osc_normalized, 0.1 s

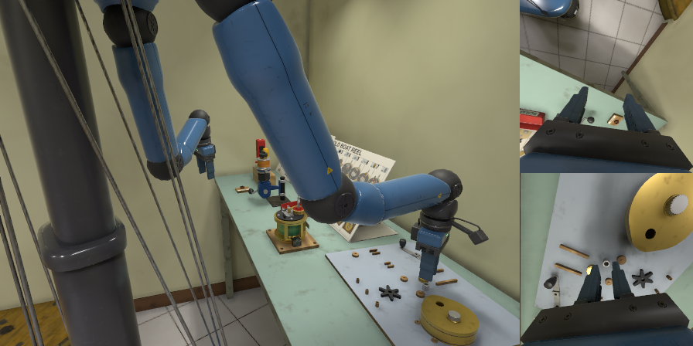R 547 -313 62, 0 0 -100, -99 -17 0, 23. L 390 504 163, 11 10 -99, 2 99 10, 64. Base. Camera -166 -581 527, 58 76 -30, 79 -61 -3

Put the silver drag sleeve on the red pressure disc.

[-0.001, 0.000, -0.038, 0.000, 0.000, 0.000, 0.51, 0.000, 0.000, 0.000, 0.000, 0.000, 0.000, -0.37, 0.000, 0.000, 0.000]
